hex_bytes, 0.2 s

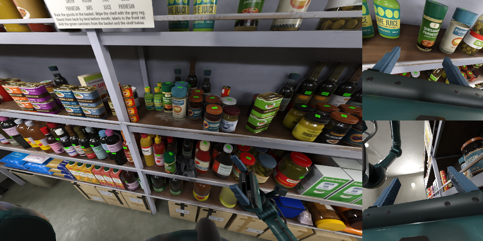R 171 356 222, -62 -75 24, 34 1 94, 100. L 103 -87 342, 50 21 84, 86 -1 -51, 90. Base. Head 10 35. Camera 1440, 0 57 82, 100 0 0

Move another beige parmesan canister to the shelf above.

80080080080080080017469D7747048BB8077C8278800800800800800
